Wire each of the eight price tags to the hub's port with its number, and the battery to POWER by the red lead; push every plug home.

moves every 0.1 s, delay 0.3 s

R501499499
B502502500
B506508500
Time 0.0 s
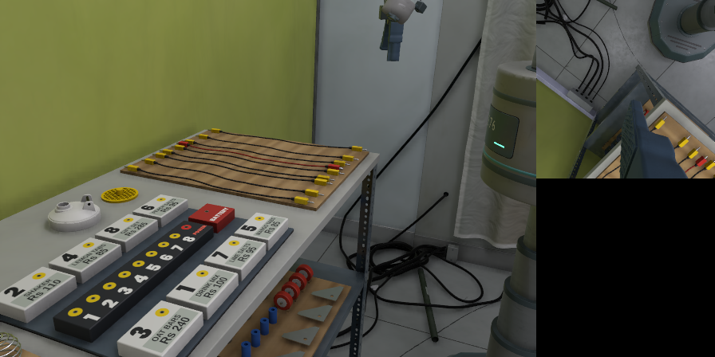C521 R589548601501600500498500400090e628411553

B512515500
B519523500
B525530500
B530537500
B534542500
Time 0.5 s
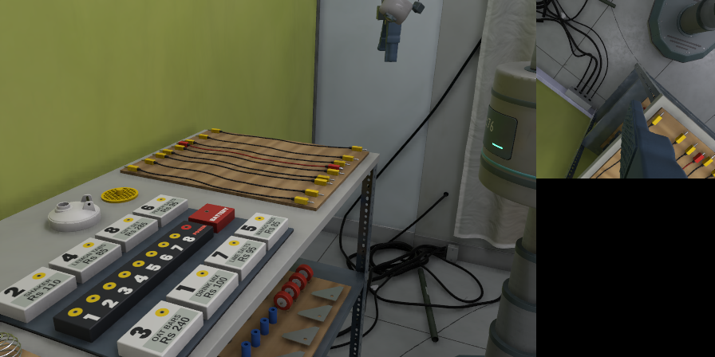C521 R585548595501600500498500400090e623411547

B538547500
B541551501
B543553501
B544554500
B544554500
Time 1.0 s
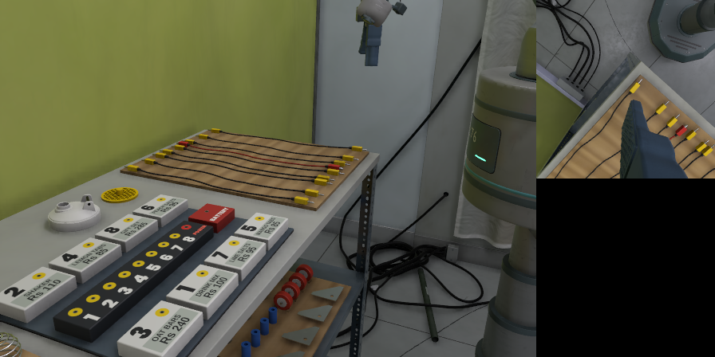C521 R565548572501600500498500400090e603411524

B543553500
B541550500
B538547500
B535543501
B531538501
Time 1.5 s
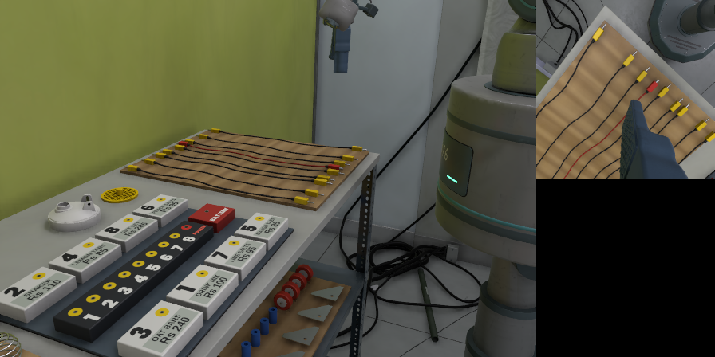C521 R541548544501600500498500400090e580411497

B525531500
B519524500
B514517500
B508509500
hold
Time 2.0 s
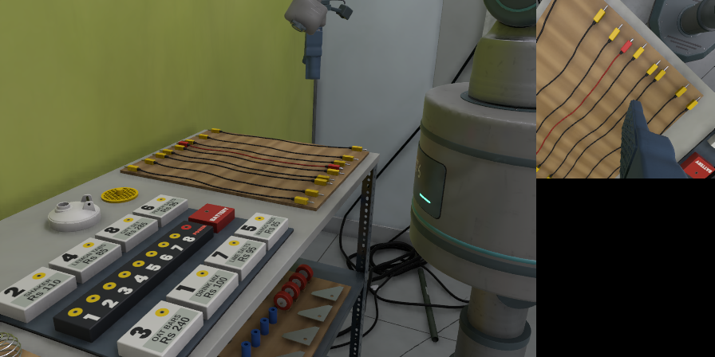C521 R526548526501600500498500400090e564411478

hold
hold
hold
hold
hold
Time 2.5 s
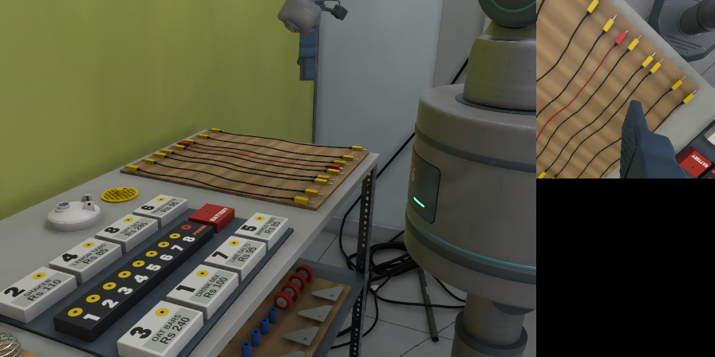C521 R524548524501600500498500400090e562411476

hold
hold
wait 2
R501498499e501503498
Re503505497
Re503506496
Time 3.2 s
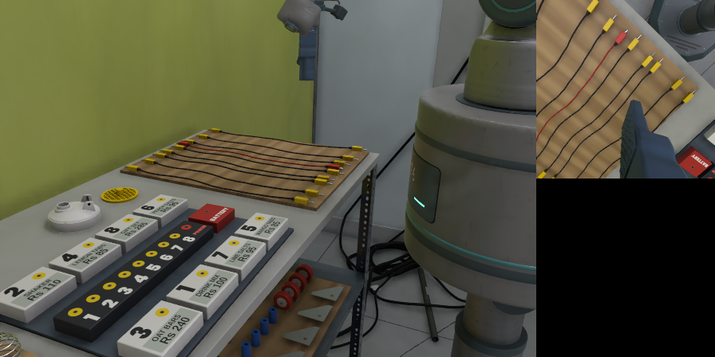C521 R524548524501600500498500400090e562411476

Re504507495
Re505509494
R501498498e505510493
Re506511493
Re506512492
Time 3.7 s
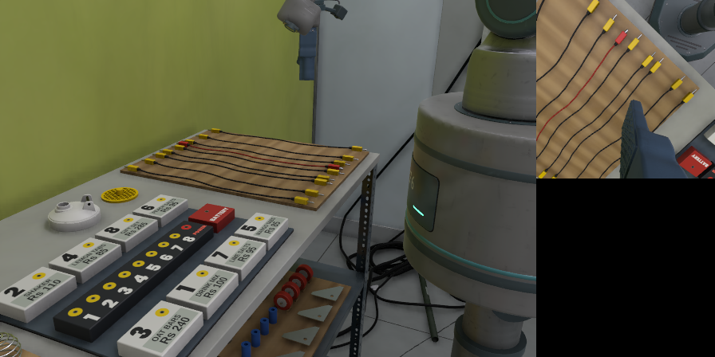C521 R524548524501600500498500400090e565414473

Re507514492
Re507515491
Re507516491
Re507516491
Re507516492
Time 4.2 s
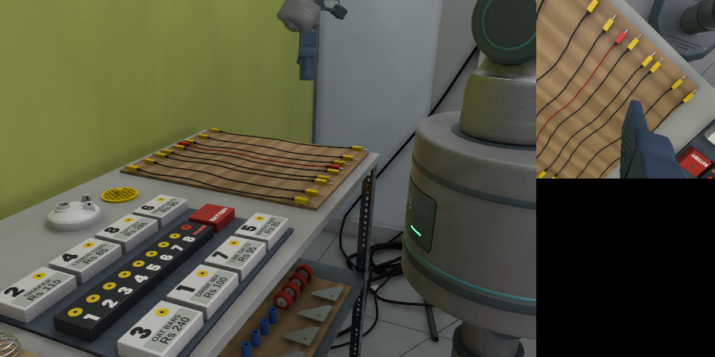C521 R524547524501600500498500400090e569420468

Re506516492
Re506517493
Re506517493
Re506517493
Re505518494
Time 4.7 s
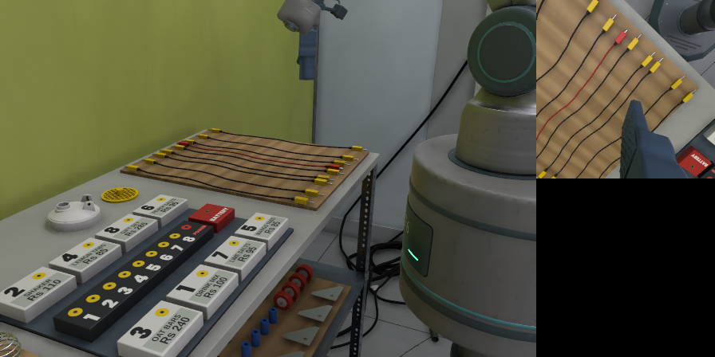C521 R524547524501600500498500400090e573429463

R500499499e505518494
Re505518494
Re505518494
Re505518494
Re505519495
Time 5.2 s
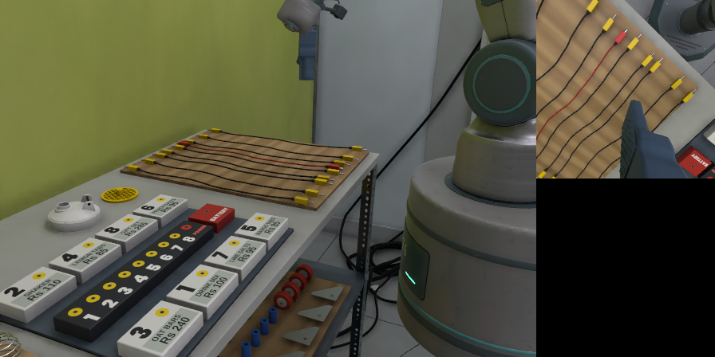C521 R524547524501600500498500400090e576438459

Re504519495
Re503516497
R501499499e502511498
Re501509499
hold
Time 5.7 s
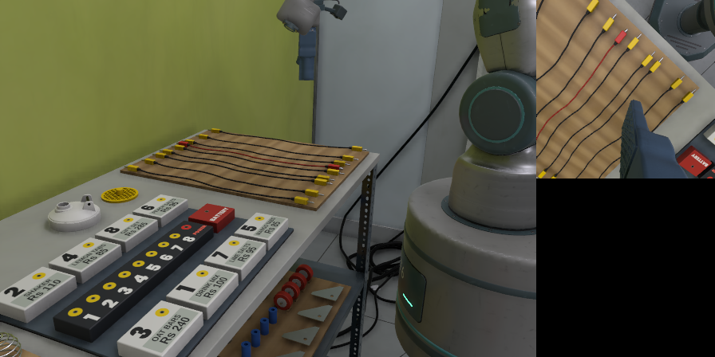C521 R524547524501600500498500400090e579447456

Re500505500
hold
hold
hold
hold
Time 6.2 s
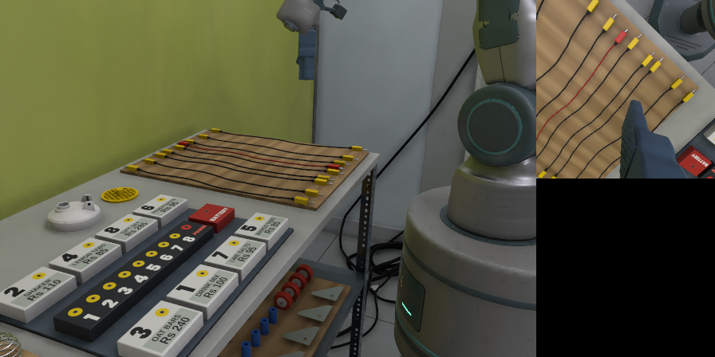C521 R524548524501600500498500400090e580450455

R495500498503495499460
R488500497507489498460
R481499496510484496460
R476500495512481495460
R471503495515478495470
R468506495516475494500
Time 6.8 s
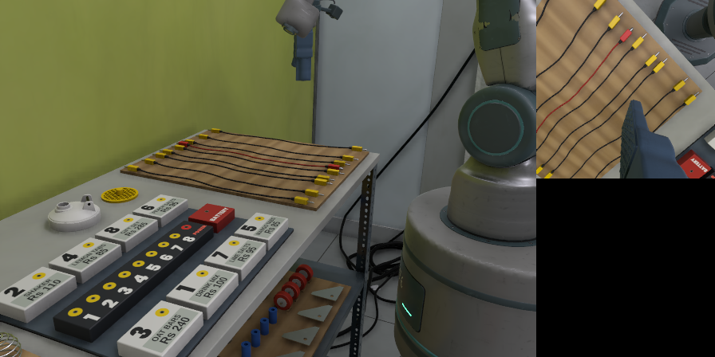C521 R520548523503600507508506401056e578450454

R467507495517474494500
R467510495517474494500
R467511494517474494500
R467513494517474494500
R467513494517474494500
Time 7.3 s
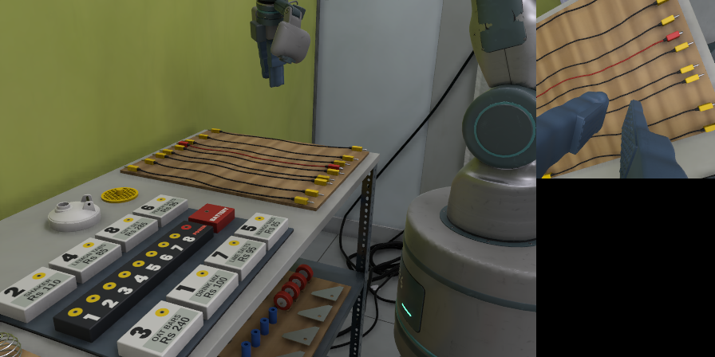C521 R503551521505593536551529419018e571451451

R468513494517475494500
R467513494517474494500
R467513494516474494500
R467513494516474494500
R467513494517474494500
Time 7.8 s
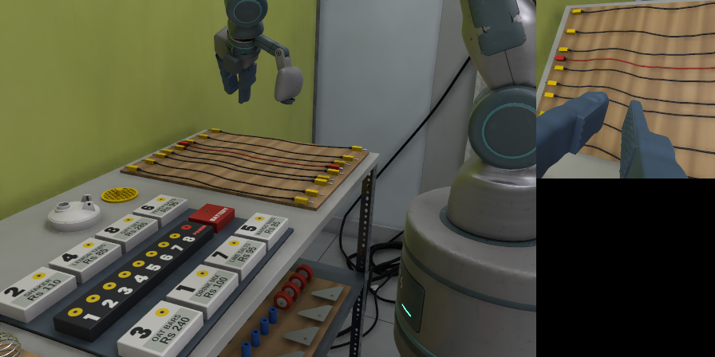C521 R485558519491577563584539463018e561454449

R466513493517474494500
R466512493517474494500
R466513494517474494500
R467513494517474494500
R467515494517474494500
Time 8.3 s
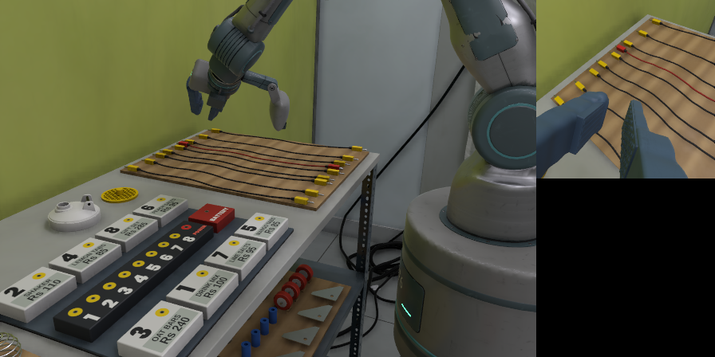C521 R465566516466559574593530519018e549460449

R468517494517474494500
R472520497516477495500
R477522499514480496500
R484523502511484497500
R491520504508488498500
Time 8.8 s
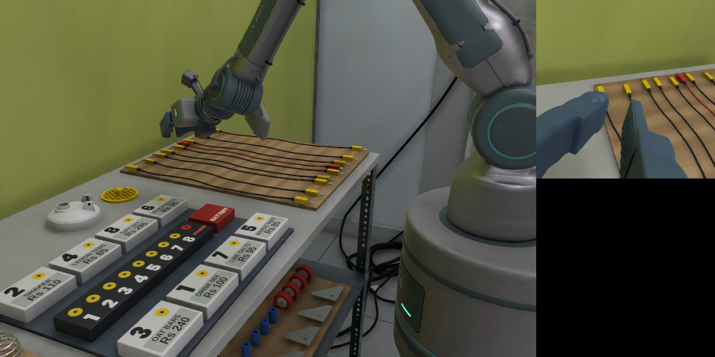C521 R447575512438543566575506566018e535469454

R498511504504494499500
R501502501501498500500
hold
R501498500
hold
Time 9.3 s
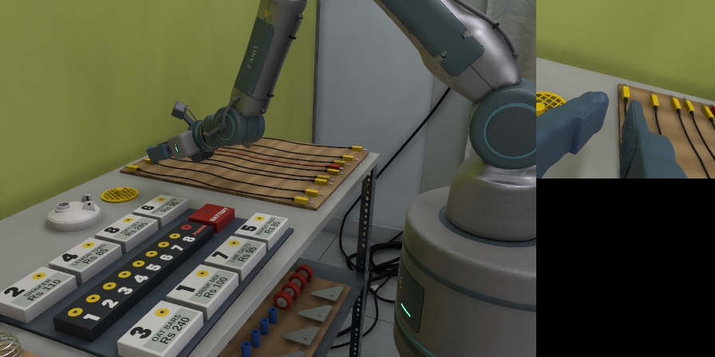C521 R441585513427538557558492581018e529477460

hold
R502498499
R502497499
hold
hold
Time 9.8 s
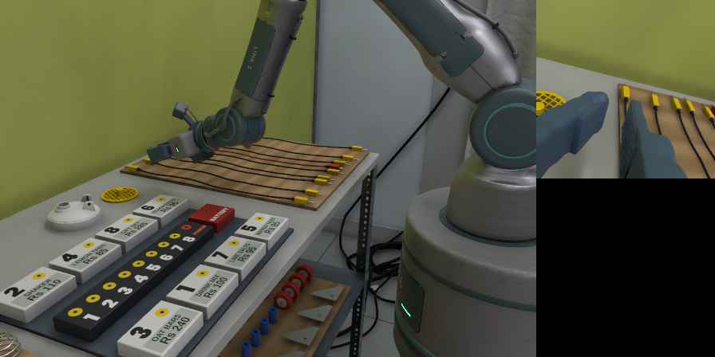C521 R441585513427538557558492581018e529477460

hold
R491502509500501501500
R481507520
R472513529501501502500
R469514532501502502500
R471516530501502502500
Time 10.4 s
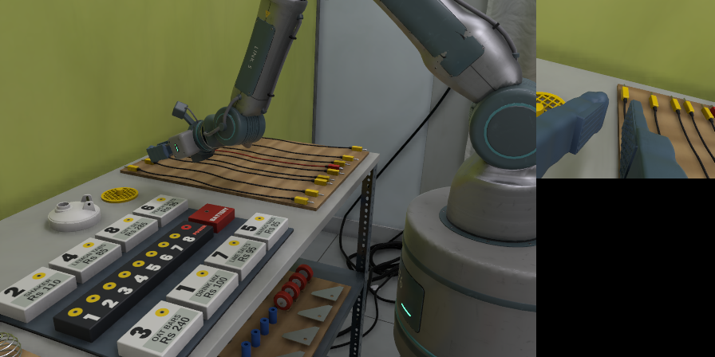C521 R438586515427537557559493580018e527480462

R475516525501502502500
R482515518
R488513512
R493510507500500501500
R496507504
